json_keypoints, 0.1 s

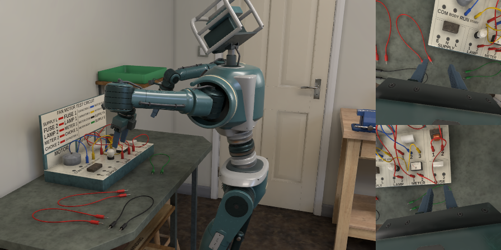R 459 -262 226, 42 6 -91, 13 -99 0, 26. L 434 151 211, 30 -8 -95, -4 -100 7, 51. Base. Camera -290 1482 701, 30 -91 -27, -95 -32 1
{"right": {"points": [409.0, -269.1, 334.8, 456.1, -239.0, 226.1, 462.2, -285.1, 225.9]}, "left": {"points": [398.0, 160.8, 325.2, 432.2, 116.3, 213.5, 435.2, 186.6, 208.6]}, "base": [0.0, 0.0, 0.000]}

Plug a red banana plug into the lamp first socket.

{"right": {"points": [408.9, -268.9, 334.9, 456.0, -238.9, 226.2, 462.1, -284.9, 226.0]}, "left": {"points": [390.6, 184.9, 302.4, 406.0, 134.5, 188.8, 397.6, 205.3, 179.0]}, "base": [-0.1, 0.0, 0.000]}
